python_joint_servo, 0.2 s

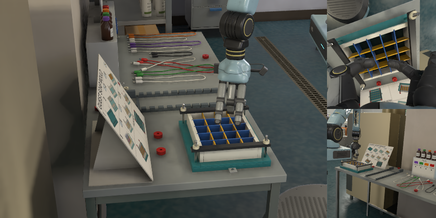R joints -25 36 17 120 -18 23 -25, 489 370 1015, 1 7 -100, 15 99 7, 30, tips 0 -28 158, 30 125 157, 0 25 160, -30 122 160. Torso joints 663. Base. Camera 571 1829 1736, 9 -89 -44, -100 -9 -2
arm.servo_j([-0.439, 0.623, 0.300, 2.103, -0.321, 0.408, -0.444])
arm.gripper.move(0.030)
arm.move_thumb(0.000, -0.028, 0.158)
arm.move_index(0.030, 0.125, 0.157)
arm.move_middle(0.000, 0.025, 0.160)
arm.move_ring(-0.030, 0.122, 0.160)
torso.move(0.663)
base.move(0.000, 0.000, 0.000)

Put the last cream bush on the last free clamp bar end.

arm.servo_j([-0.320, 0.633, 0.292, 2.078, -0.303, 0.421, -0.492])
arm.move_index(0.030, 0.124, 0.157)
arm.move_ring(-0.030, 0.125, 0.156)
